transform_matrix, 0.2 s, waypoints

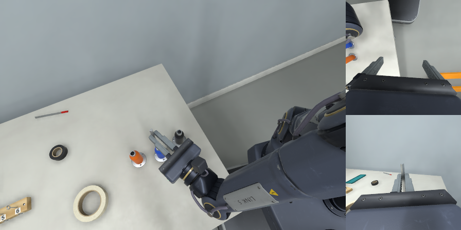R 470 -293 217, 53 -85 0, -85 -53 0, 9. L 442 58 258, 0 0 -100, 0 100 0, 110. Base. Camera 444 -121 655, -8 -46 -88, -97 25 -4
right matrix: 0.000 -0.851 0.526 0.470 -0.003 -0.526 -0.851 -0.293 1.000 -0.001 -0.002 0.217; gripper: 0.009
left matrix: -1.000 0.000 -0.002 0.442 0.000 1.000 0.000 0.058 0.002 0.000 -1.000 0.258; gripper: 0.110
base: 0.000 0.000 0.000

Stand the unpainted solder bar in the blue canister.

right matrix: 0.000 -0.851 0.526 0.470 -0.002 -0.526 -0.851 -0.293 1.000 -0.001 -0.002 0.214; gripper: 0.007
left matrix: -1.000 0.000 -0.001 0.442 0.000 1.000 0.000 0.058 0.001 0.000 -1.000 0.258
base: 0.000 0.000 0.001
